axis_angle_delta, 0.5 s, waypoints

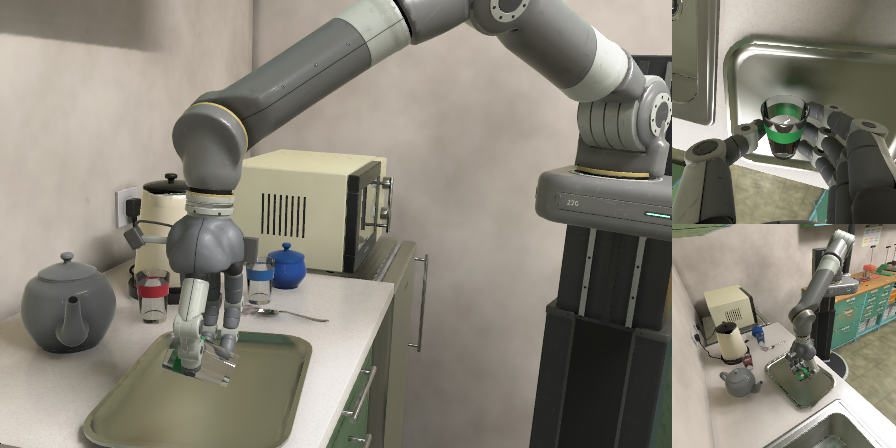R 681 -339 84, 10 1 -99, -82 -57 -9, 46, tips 0 -35 175, 30 35 178, 0 34 178, -30 31 178. Camera 1189 237 425, -79 -57 -22, -59 80 5

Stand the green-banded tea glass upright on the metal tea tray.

position: -2.7 -0.5 1.2; rotation: -0.82 -0.57 0.02 29.6; gripper: 3.1; thumb: 0.0 2.0 -0.6; index: 0.0 -1.4 -0.3; middle: 0.0 -1.3 -0.3; ring: 0.0 -0.9 -0.2
